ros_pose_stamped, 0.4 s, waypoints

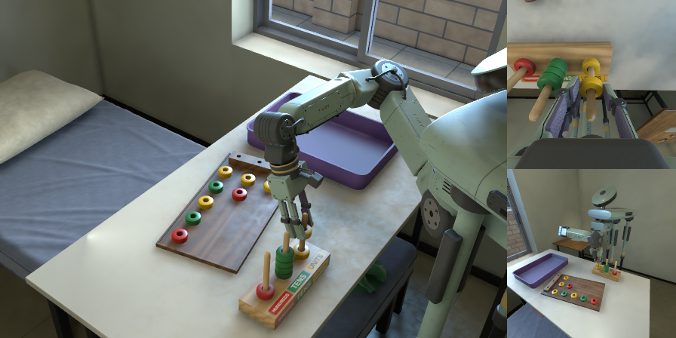R 422 255 130, -32 -14 -94, 40 -92 0, 39. Base. Camera -376 884 1065, 67 -42 -61, -51 -86 2
pose: {position: {x: 0.4225, y: 0.2548, z: 0.1299}, orientation: {x: 0.964, y: 0.201, z: -0.173, w: 0.037}}
gripper: {position: 0.0386}
base: {forward: 0.0000, left: 0.0000, turn_left: 0.000}

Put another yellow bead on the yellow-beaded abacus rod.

pose: {position: {x: 0.4223, y: 0.2547, z: 0.0836}, orientation: {x: 0.964, y: 0.201, z: -0.171, w: 0.035}}
gripper: {position: 0.0000}
base: {forward: 0.0000, left: -0.0001, turn_left: 0.000}
